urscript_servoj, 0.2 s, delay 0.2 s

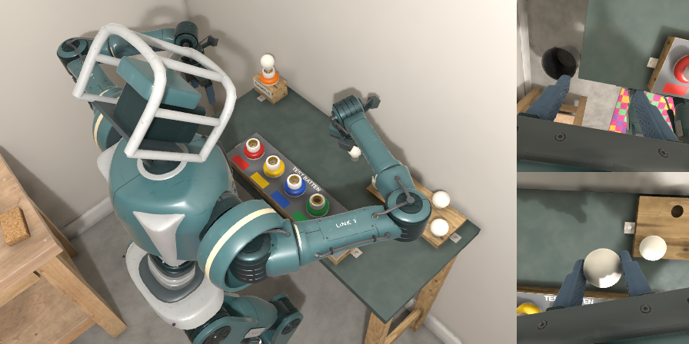R joints 86 29 -90 99 -107 80 -125, 507 -76 141, 26 6 -96, 27 -96 1, 42. L joints 117 90 -115 127 -89 91 -144, 324 374 173, 1 -1 -100, -2 -100 1, 80. Torso joints 396. Base. Camera -130 -609 1195, 30 50 -81, 76 -64 -11
servoj([1.4947, 0.5101, -1.5665, 1.7214, -1.8667, 1.3967, -2.1847]) # right
rq_move(158) # right
servoj([2.0462, 1.5688, -2.0093, 2.2128, -1.5477, 1.5913, -2.5171]) # left
rq_move(70) # left
set_torso([0.396])
set_base([0.000, 0.000, 0.0000])

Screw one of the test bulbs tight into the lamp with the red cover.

servoj([1.5055, 0.3216, -1.5719, 1.7870, -1.8779, 1.4390, -2.0749]) # right
rq_move(180) # right
servoj([2.1323, 1.7151, -1.9410, 2.0740, -1.5488, 1.7632, -2.5612]) # left
set_torso([0.392])
set_base([0.000, 0.000, 0.0001])
